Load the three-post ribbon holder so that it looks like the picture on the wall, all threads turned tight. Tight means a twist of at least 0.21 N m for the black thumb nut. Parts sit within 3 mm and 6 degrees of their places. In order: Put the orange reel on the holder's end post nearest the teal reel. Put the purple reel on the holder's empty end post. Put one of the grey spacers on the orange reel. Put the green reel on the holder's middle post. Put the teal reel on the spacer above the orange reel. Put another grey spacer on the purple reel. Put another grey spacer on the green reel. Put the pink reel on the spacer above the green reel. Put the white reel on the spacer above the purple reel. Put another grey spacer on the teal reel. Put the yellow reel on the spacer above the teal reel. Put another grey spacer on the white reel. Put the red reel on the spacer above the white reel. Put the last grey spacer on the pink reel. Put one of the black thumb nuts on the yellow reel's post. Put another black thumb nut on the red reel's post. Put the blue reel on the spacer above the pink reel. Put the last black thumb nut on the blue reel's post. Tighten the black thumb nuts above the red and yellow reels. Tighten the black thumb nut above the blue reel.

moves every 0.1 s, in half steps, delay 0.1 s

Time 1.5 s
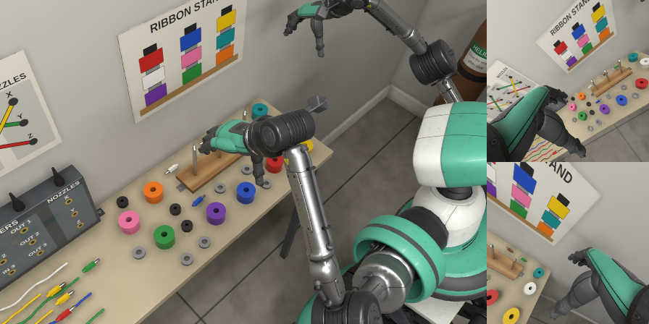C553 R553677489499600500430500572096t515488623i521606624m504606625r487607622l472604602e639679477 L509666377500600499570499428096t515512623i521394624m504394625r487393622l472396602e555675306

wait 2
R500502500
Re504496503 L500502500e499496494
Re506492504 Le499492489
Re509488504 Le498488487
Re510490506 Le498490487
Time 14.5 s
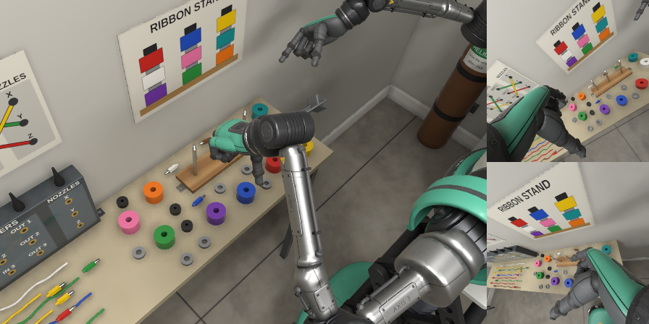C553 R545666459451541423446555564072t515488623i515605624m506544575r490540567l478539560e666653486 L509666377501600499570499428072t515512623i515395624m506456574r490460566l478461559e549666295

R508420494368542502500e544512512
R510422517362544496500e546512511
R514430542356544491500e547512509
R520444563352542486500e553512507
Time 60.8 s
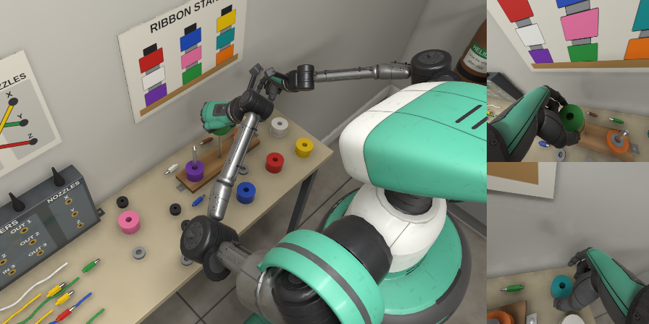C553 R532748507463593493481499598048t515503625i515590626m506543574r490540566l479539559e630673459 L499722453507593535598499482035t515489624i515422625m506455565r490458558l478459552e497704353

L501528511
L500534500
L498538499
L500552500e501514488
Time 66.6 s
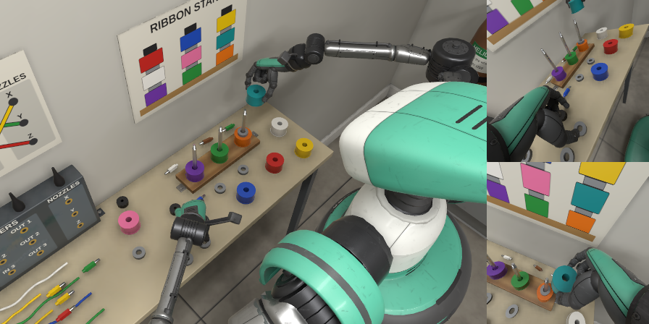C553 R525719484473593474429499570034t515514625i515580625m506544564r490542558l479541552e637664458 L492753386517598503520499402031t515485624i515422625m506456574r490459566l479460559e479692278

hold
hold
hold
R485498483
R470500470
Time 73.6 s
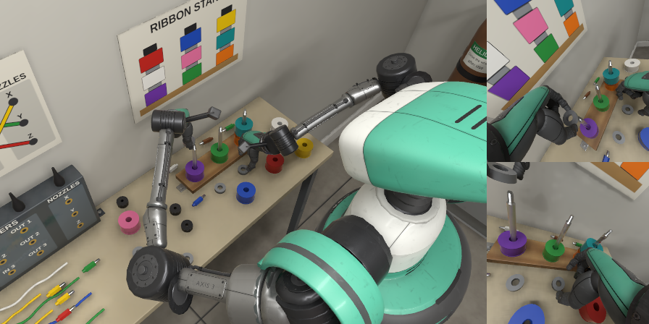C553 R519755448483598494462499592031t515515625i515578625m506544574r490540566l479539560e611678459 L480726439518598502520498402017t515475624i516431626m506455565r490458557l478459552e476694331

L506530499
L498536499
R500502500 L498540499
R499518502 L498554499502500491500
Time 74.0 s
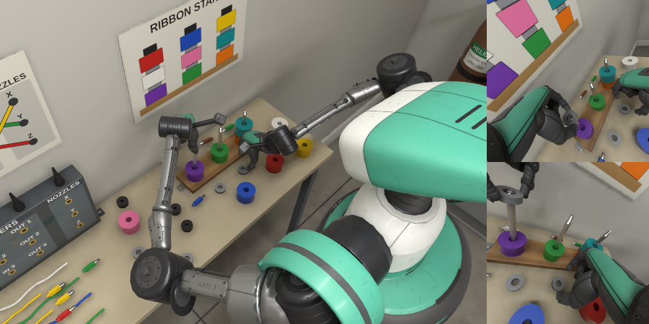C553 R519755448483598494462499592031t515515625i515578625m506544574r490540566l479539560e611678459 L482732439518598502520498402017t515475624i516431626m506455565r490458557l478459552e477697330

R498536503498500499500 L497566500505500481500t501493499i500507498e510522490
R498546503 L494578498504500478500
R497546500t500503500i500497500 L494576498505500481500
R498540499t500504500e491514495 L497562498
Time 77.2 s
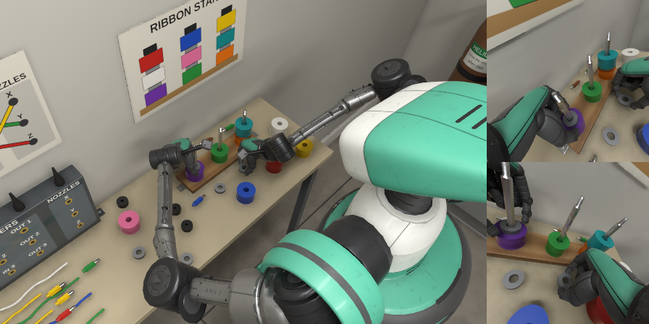C553 R518764449483598493461500592018t515523625i515568626m506544567r490541560l479541554e609682458 L482754439533594505520498402029t515484624i515423625m506456574r490460566l479461560e482704329

R500486500500504500500 L497490498
R500460500500508500500 L495468494500498500500
R500430500500514500500e504472508 L482456481500494500500t500506500i500494500
R498408499500520500500e498464509 L464460462501486498500t500511500i500489500
R493398502500524500500e489464507 L443476440501478498500t500511500i500489500
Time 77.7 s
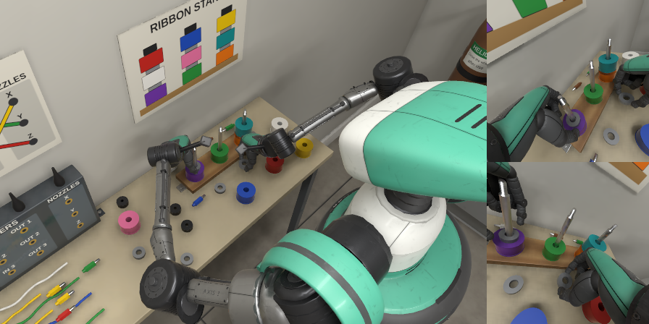C553 R518756449482598494467500594018t515523624i515568626m506544568r490541560l478541554e609679459 L481749437533594506522498402031t515485624i515421625m506456574r490460566l479461560e480703327

R485396509501526498500e479464504 L428492426501472498500
R475404516501528498500t501507499i501494499m500500499e469468501 L423502420501470498500
R465412526500530500500i501493498l500500499e458470498 L421504419501468498500
R462430529500528500500t501509499i501492498m500500498r500501499 L421506419500468497500
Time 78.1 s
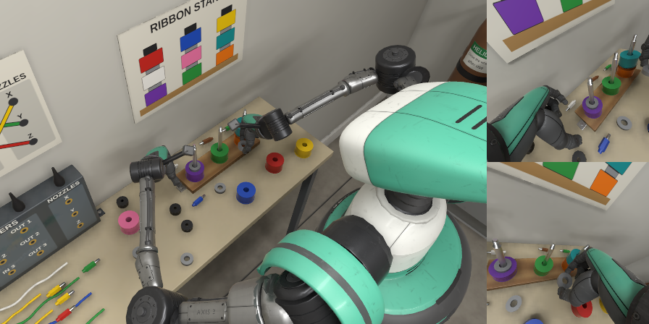C553 R516736451481598497484500599018t515523624i515568626m506544568r490541560l478541554e606672460 L467747424532594513539499408047t515496624i515411625m506456574r490460566l479461560e476702312

R466448527500522500500t500507499r500501498 L420506420500468497500
R475468519501514498500t500506499i500495499r500501499 L422504421501470498500
R487486510m500500501r500500501 L424504421501470498500
Rl501500501 L434502431501474498500
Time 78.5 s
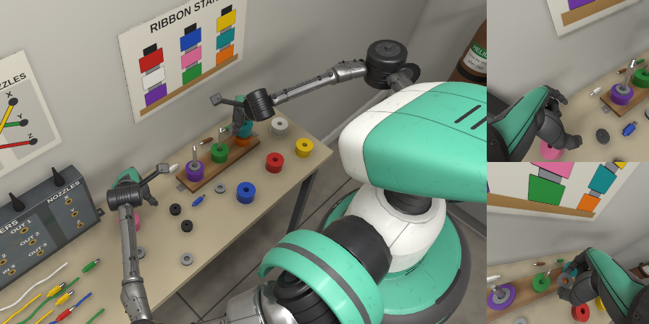C553 R509725456481598500500500600018t515523625i515567625m507544566r490542558l478541554e598668459 L451748408529594520559499419048t515496624i515410625m506456574r490460566l479461560e476699297

Rm500500502 L448502447500480500500
L467502467500486500500
L485502483
hold
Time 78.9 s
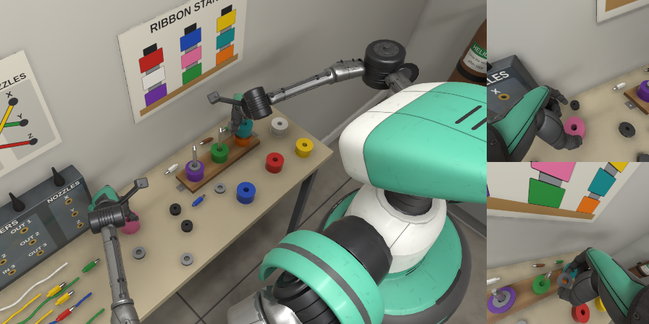C553 R508724456481598501501499600018t515523625i515568625m507544567r490542560l479541554e598668459 L439748396526593525571499429048t515496624i515410625m506456574r490460566l479461560e476696289

hold
hold
hold
R479496504
R458496508
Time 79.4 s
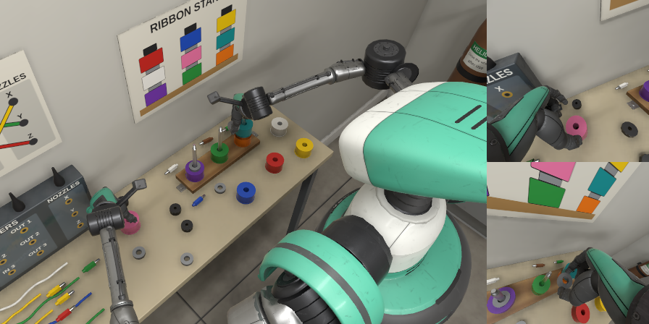C553 R508724457481598501501499600018t515523625i515568625m507544568r490542560l479541554e598668459 L439748396526593525571499430048t515496624i515410625m506456574r490460566l479461560e476696288

R451500508
R462508506
R480518502
R494528501 L502498501
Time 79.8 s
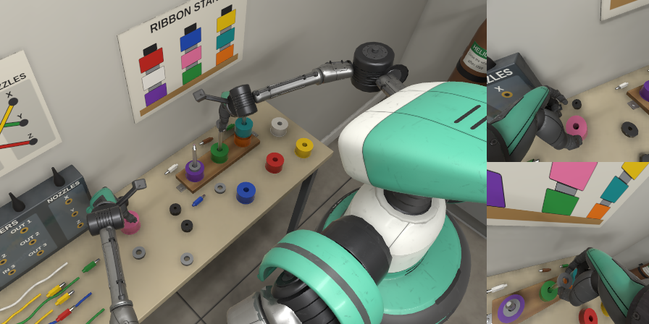C553 R499725458482598500500500600018t515523625i515568625m507544568r490542560l479541554e591669457 L439748396526593525571499430048t515496624i515410625m506456574r490460566l479461560e476696288

R501536498e497510498
R501540498500500503500 L502502501
R501552498500500510500 L504524498
R503566500501500518500 L505546496e504508501
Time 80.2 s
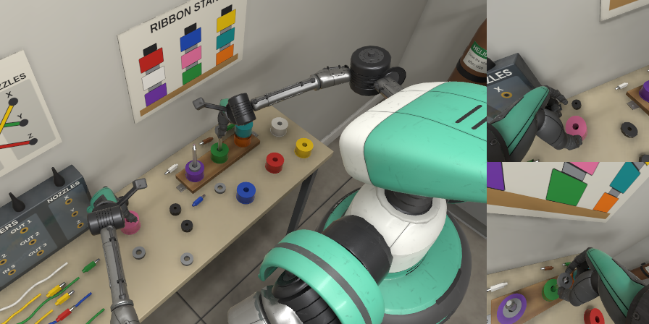C553 R499733458480598501501500600018t515523625i515568625m507544568r490542560l479541554e590671456 L439749396526593525571499430048t515496624i515410625m506456574r490460566l479461560e476696288

R506576499500500523500 L505560496
R506576499500500523500 L504560498t500497500i500503500
R503566500499500514500e511528496 L504552498
R500546500i501493499 L500536500t500492500i500507500m500500497r500499498l501499498
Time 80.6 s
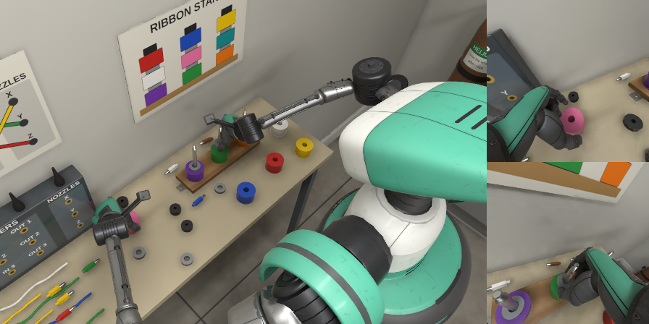C553 R499748458467594501501500600018t515523625i515568625m507544568r490542560l479541554e594679456 L440761395526593525571499430046t515495624i515412625m506456574r490460566l479461560e478699289

R500524500 L500520500t500499500i500501500m500500501r500500501l501500500
Rt499505499i501494499 Lt500495500i500505500m500500499r500500499l500500499
Lt500502500i500499500m500500502r500500501l500500501
Rt500504499i501496499 Lt500499500i500502500
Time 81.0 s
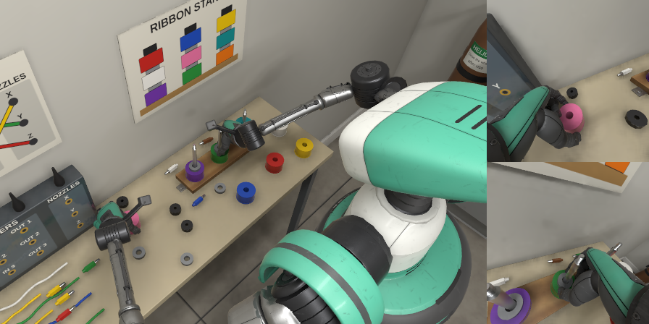C553 R499752458466594500501500600018t515523625i515568626m507544568r490542560l479541554e594682455 L440764395526593525571499430038t515490624i515417625m506456573r490460565l479461559e479701290

Rt500501500i500498500 Lt500496500i500505500r500500501
Rt500499500i500501500 Lt500496500i500505500
Rt500499500i500501500 Lt500496500i500505500
Rt500498500i500502500 Lt500498500i500502500
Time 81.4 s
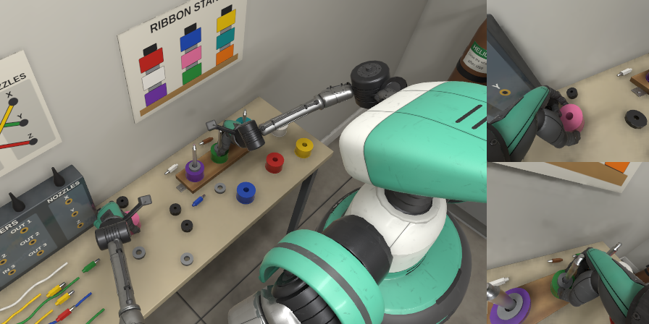C553 R499752458466594500501500600019t515522625i515569626m507544568r490542560l479541554e594682455 L440764395526593525571499430035t515488624i515420625m506456575r490460566l479461560e479701290

Rt500497500i500502500 Lt501494500i501506500m500500497r500500498l500500498
Rt500494500i500507500m500500501r500500501l500500501 Lt501493499i501507499r500500497
Rt500491500i500510500m500500503r500500502l500499502 Lt500492499i501508499m500500497r500500497l501500497
Rt500495500i500510499m500500505l500498503 Lm500500497r500500497
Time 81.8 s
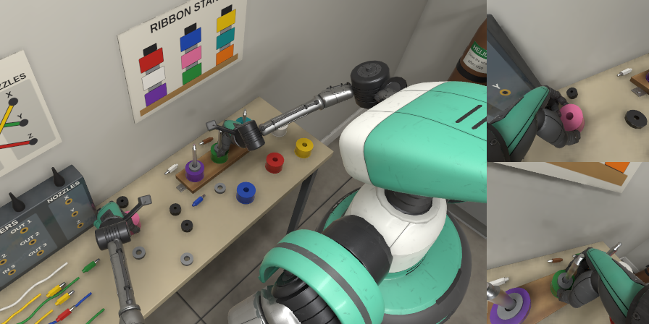C553 R499752458466594500501500600026t515518625i515573626m507544568r490542561l479541555e594682455 L440764395526593525571499430034t515488624i515421625m506456572r490460564l479461558e478701290

Rt500499500i500504500r500500502l500498503 Lm500500497r500500497l501499498
Ri500499500m500500503r500500502 Lm500500497r500500497l500500498
Rl500500502 Lm500500497r500500497l500500498
Rr499500502
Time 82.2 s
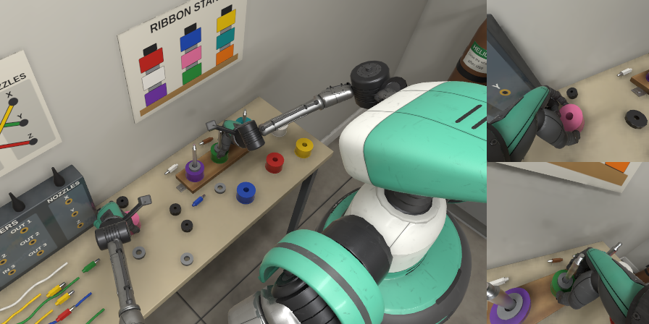C553 R499753458466594500501500600031t515515625i515579626m507544573r490542563l478539558e594682455 L440764395526593525571499430034t515487624i515421625m506456568r490460560l479460555e478701290

Lm500500497r500499498l500499498
Rr500499501
R500494500r500499501 L500494500
R500472500500494500500 L502472501500504500500t501492500m500499499r500499499l500499499
R500444500500486500500r500499501 L505444504500506500500
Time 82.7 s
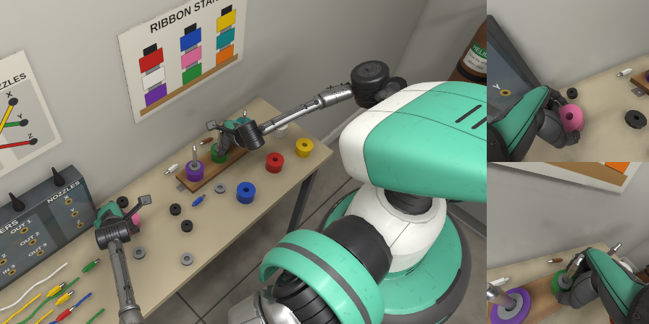C553 R499751458466594500499500600031t515515625i515578626m507544574r490541565l478539559e595681456 L440762395526593525570499429034t515487624i515421625m506456565r490459558l478459553e478700290

R504418505500478500500 L510422510500508500500
R509404507500472500500e544448522 L517410521500512500500
R517406513499468502500e555446520 L525410532500514500500
R524414518499466502500t500497500i500502500 L534416544500516500500
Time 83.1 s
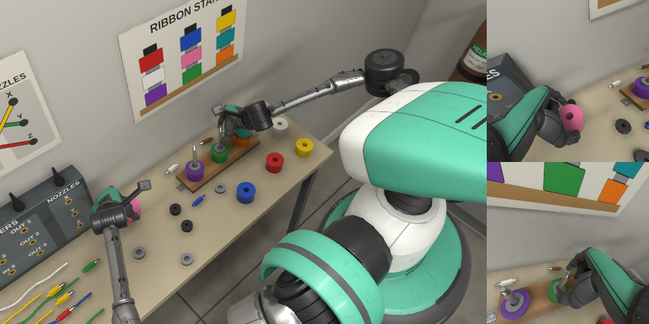C553 R500735459466594495484499599031t515515625i515578626m507544574r490540566l478539559e600674459 L442748398527593523566499425034t515487625i515421625m506455564r490458557l478459552e476696289

R533426526499466502500t500492500i500508500 L545426556500518500500
R541438532500466500500t500489500i500511500 L551434565500518500500
R552450538500464500500 L559444574498518499500
R560460544499464502500 L563448579498518499500
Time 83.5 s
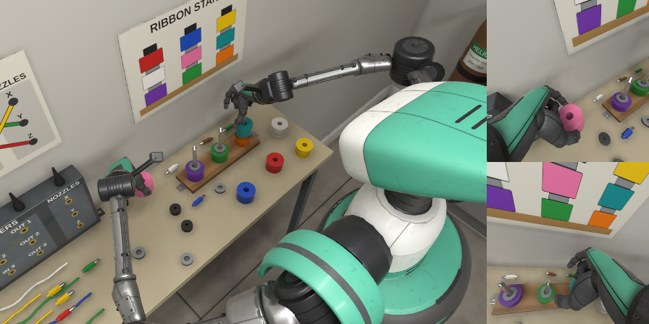C553 R508721464468594487461499592044t515507625i515587626m507544574r490540566l478539559e615666461 L452733410530593520557499417034t515487625i515421625m506455564r490458557l478459552e474695297

R569472551499462502500 L565450583500520500500
R577482554499462502500 L566450584500520500500
R581494558499462502500 L567450583500518500500e499486586
R583506559497460500500 L567448583500518500500e502480585
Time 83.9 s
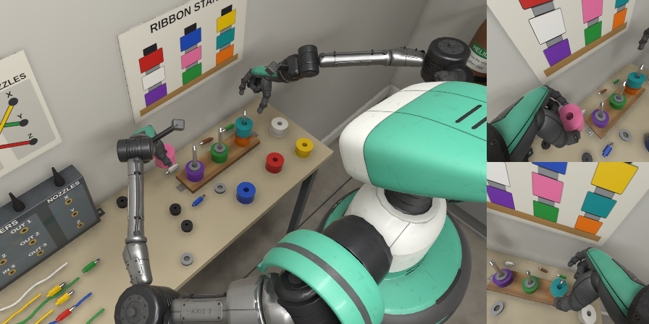C553 R522715474472593479438499578048t515504625i515589626m507544574r490540566l478539559e634664459 L465723427533593515545498410034t515487625i515421625m506455564r490458557l478459552e473695313

R578520556498460499500 L565450583500518500500
R570528550500460500500 L565452583500520500500
R560538544499462502500 L563458579502518501500
R552550538499462502500 L559468574503518500500
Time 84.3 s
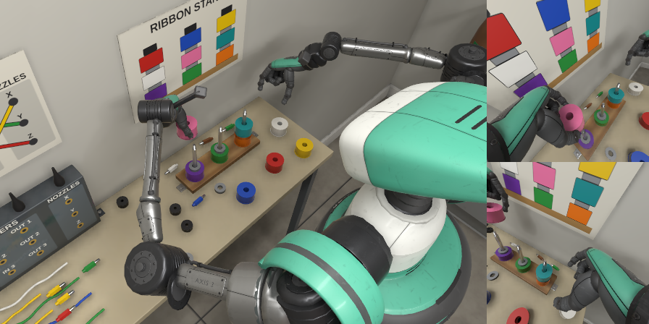C553 R538720485479593471419499558048t515504625i515589626m507544574r490540566l478539559e646664454 L479713444535593510532498405034t515487625i515421625m506455564r490458557l478459552e474691332

R541562529500462500500 L546496558501516498500
R531572522500462500500e474516510 L532522543500514500500
R523582516500464500500 L517540523502510501500
R514584511500466500500 L507540511502506501500
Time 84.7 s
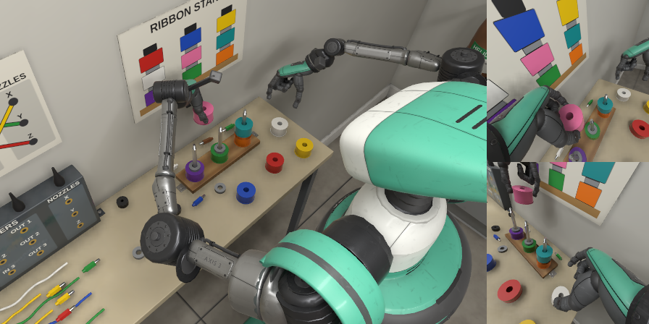C553 R546733491487593466407500535048t515504625i515589626m507544574r490540566l478539559e644667455 L488714455536593506521498402034t515487625i515421625m506455564r490458557l478459552e480688346

R506576505499472502500 L500528503
R502560501500480503500
R503534500502490501500
R501512498
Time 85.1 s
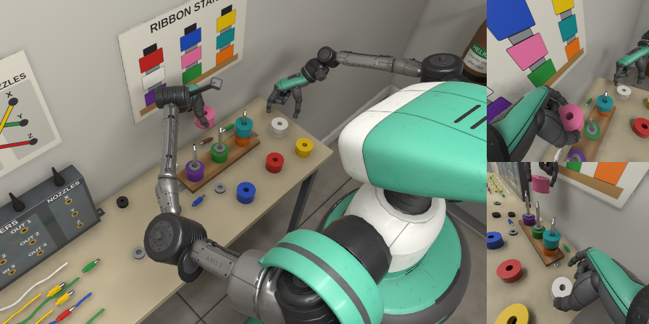C553 R548748492492593464402499518048t515504625i515589626m507544574r490540566l478539559e636674457 L488719456536593506519499402034t515487625i515421625m506455564r490458557l478459552e482690347

hold
hold
hold
hold
L522504502
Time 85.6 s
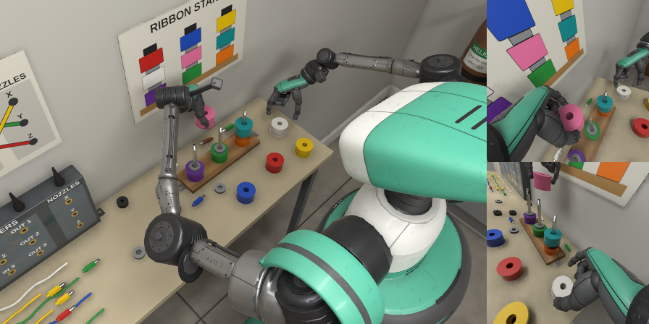C553 R548748492492593464402499518048t515504625i515589626m507544574r490540566l478539559e636675457 L488719456536593506520499402034t515487625i515421625m506455564r490458557l478459552e481690346

L543510503
L556514503
L550516504500502500500
L534524501
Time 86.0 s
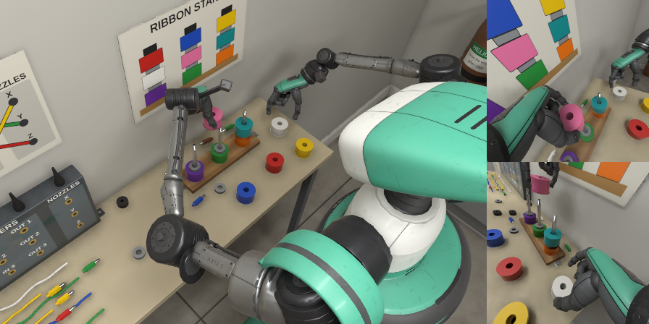C553 R548748492492593464402499518048t515504625i515589626m507544574r490540566l478539559e636675457 L495720456536593506520499402034t515487625i515421625m506455564r490458557l478459552e483692347

L513530500
L503534500
R500502500 L500538500
R500520503 L500546500e505512494
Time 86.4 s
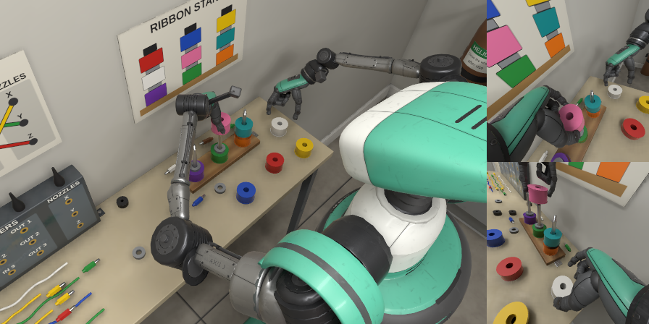C553 R548748492492593464402499518048t515504625i515589626m507544574r490540566l478539559e636675457 L499726457536593506519499402034t515487625i515421625m506455564r490458557l478459552e484695346

R501538506501498498500 L498556499e505514494
R501550506 L498570499
R499550502t500502500i500498500 L498576499
R500544500t500501500i500499500 L500564500
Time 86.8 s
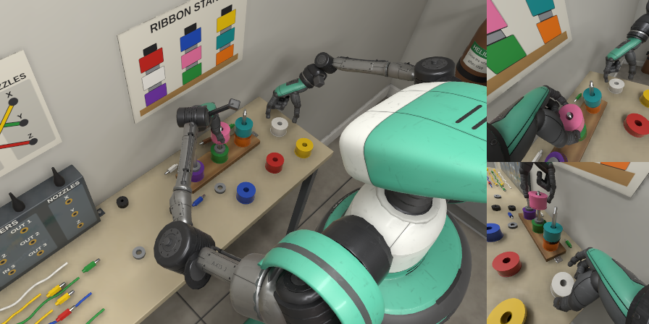C553 R548755493493593464401500517048t515504625i515589626m507544574r490540566l478539559e633678457 L499738456536593505519498402034t516487625i515421625m506455564r490458557l478459552e486698346

R501530498t500506500i500494500m500500498r500500498l501500499 L500546500
R501516498t500503500i500497500m500500501r500501500l501500500 L501524498
Rt500503500i500497500m500500501 L501508498
Rt500500499i500501500r500500501l500500501
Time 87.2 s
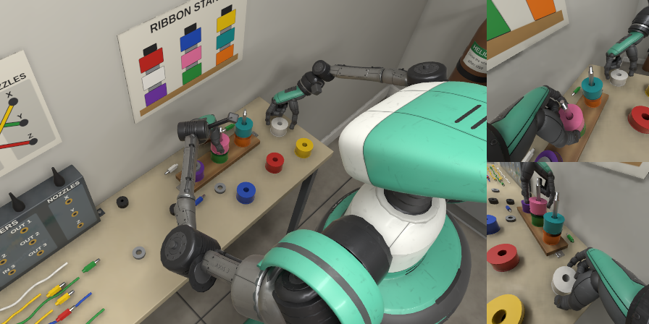C553 R548762493493593464401500517041t515508625i515585626m507544573r490540565l479539559e630681457 L499748456536593505518498402034t516487625i515421625m506455564r490458557l478459552e488702345

Rt500501500i500498500 Lt500495500i500506500r500499500
Rt500504500i500496500 Lt500498500i500502500r500499500
Rt500505500 Lt500501500i500499500r500501500
Ri500495500 Lt500501500i500499500r500501500
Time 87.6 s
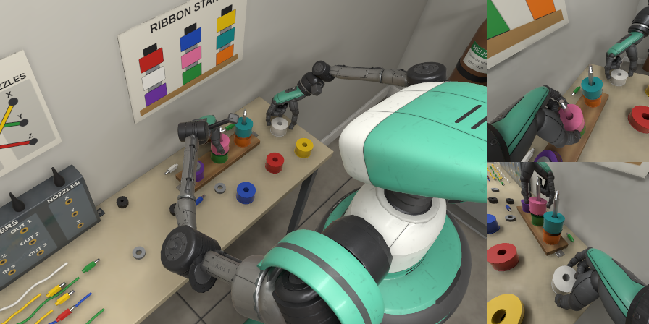C553 R548762493493593464401500517038t515510624i515582626m507544574r490540566l479539560e630681457 L499748456536593505519499402035t515488625i515420625m506455564r490458557l478459552e488702345

Rt500504500i500495500 Lt500502500i500498500
Rt500501500i500498500 Lt500502500i500498500
Rt500506500i500495500m500500498r500500498l500500498 Lt500505500i500494500m500500502r500500501l500501501
Rt501507499i501494499m500500497r500500497l501500497 Lt500506500i500493500m500501505r500501504l501502503
Rt501508499i501492499m500500497r500500497 Lm500501507l501502503
Rt501508499m500500497r500500497l501501497 Lm500500506l500501505
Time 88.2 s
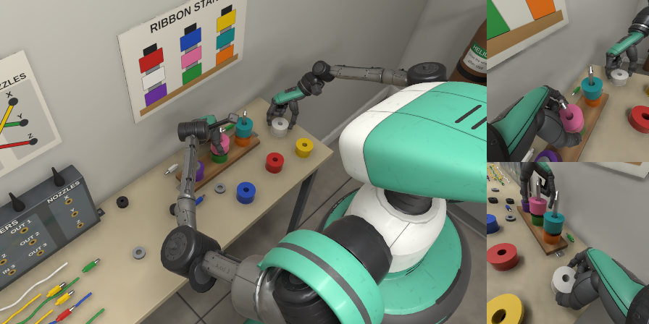C553 R548762493493593464401500517034t515513624i515580626m507544572r490540564l479539558e630681457 L499748456536593506519499402043t515493625i515414626m506456566r491459559l478460553e488702345

Rt500508500m500500497r500500497 Lm500500505r500500502l500500504
Rm500500497r500500497l500500498 Lr500500502
Rm500500497r500500497l500500498 Ll500500502
Lr500500502
